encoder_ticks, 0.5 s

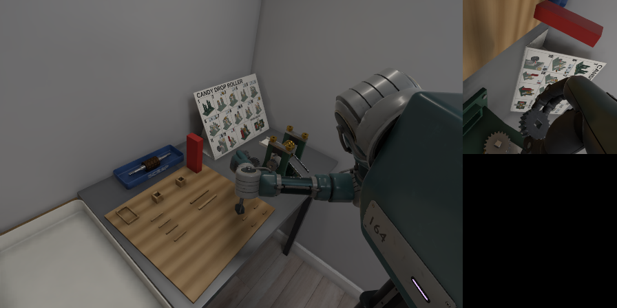R joints -37 15 22 117 -45 -87 9, 118 -526 137, -72 -61 -34, 68 -72 -14, 36, tips 16 19 124, 24 70 125, 6 70 125, -10 42 56, -22 42 51. Torso joints 845. Base. Camera 351 146 703, -18 -78 -60, -98 14 11
1623,2219,2301,3384,1540,1058,2149,36,16,19,124,24,70,125,6,70,125,-10,42,56,-22,42,51,845,0,0,2048

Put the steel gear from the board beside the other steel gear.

1598,2247,2254,3301,1387,1008,2124,21,17,50,115,22,55,121,6,55,119,-10,43,56,-21,42,51,846,0,0,2048
